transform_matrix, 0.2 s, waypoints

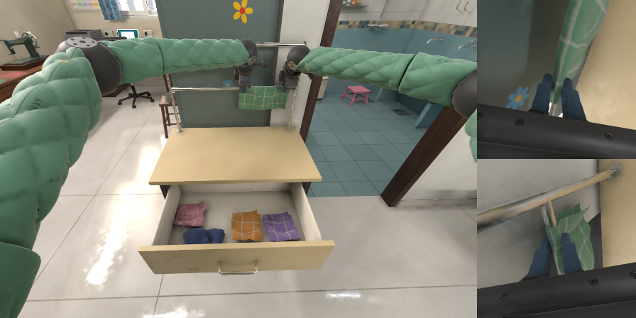R 1081 -219 1032, 66 3 -75, -75 -2 -66, 16. L 1077 -26 1030, 55 2 -83, -83 -2 -55, 16. Base. Head 0 39. Camera 154 -2 1360, 77 0 -64, 0 -100 0
right matrix: 0.032 -0.752 0.658 1.081 -0.999 -0.021 0.025 -0.219 -0.005 -0.659 -0.752 1.032; gripper: 0.016
left matrix: 0.031 -0.833 0.553 1.077 -1.000 -0.024 0.020 -0.026 -0.004 -0.553 -0.833 1.030; gripper: 0.016
base: 0.000 0.000 0.000
head: 0.002 0.680

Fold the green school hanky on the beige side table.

right matrix: 0.030 -0.752 0.658 1.079 -1.000 -0.019 0.024 -0.219 -0.005 -0.659 -0.752 1.035; gripper: 0.013
left matrix: 0.031 -0.833 0.553 1.074 -1.000 -0.024 0.020 -0.026 -0.004 -0.553 -0.833 1.034; gripper: 0.014
